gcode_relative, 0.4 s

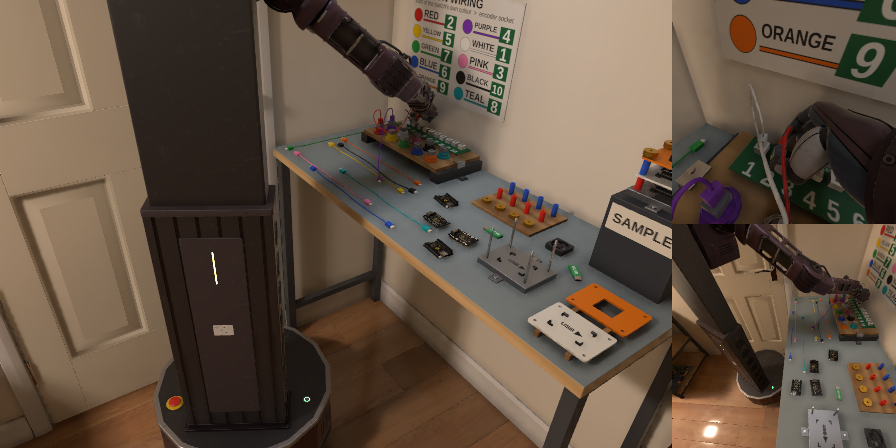R 484 -542 874, 50 23 -83, 55 -83 9, 1, tips 17 30 91, 15 51 93, 6 37 53, -9 36 47, -18 35 42. Base. Camera -1053 -221 1446, 85 -4 -53, -4 -100 1

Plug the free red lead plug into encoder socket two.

G91 G1 X0.5 Y2.3 Z-0.8 A1.9 B0.0 C-0.5 S0.0
